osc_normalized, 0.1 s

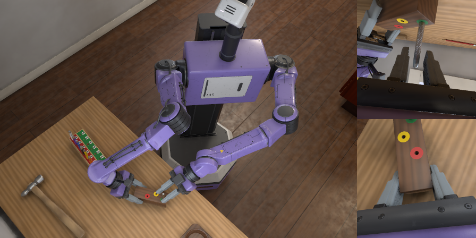R 508 -382 24, 23 67 -70, 95 -32 0, 49. L 546 -298 111, 36 -77 -52, 91 42 0, 29. Camera 904 -348 1280, -50 10 -86, 10 99 6

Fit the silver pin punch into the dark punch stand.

[0.000, 0.000, 0.000, 0.000, 0.000, 0.000, 0.17, 0.002, -0.001, -0.001, 0.000, 0.000, 0.000, 1.00]
